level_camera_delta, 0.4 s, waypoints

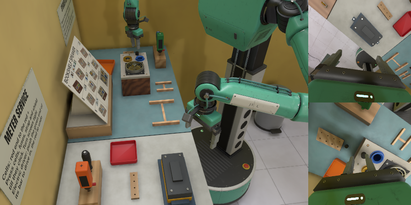R -121 778 1442, 5 100 5, 70 1 -71, 34. L 151 671 612, 0 100 0, -61 0 79, 110. Base. Camera 963, -1 65 76, 100 1 0

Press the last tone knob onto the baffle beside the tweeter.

R478510540507571488500 L499500500 B500500500
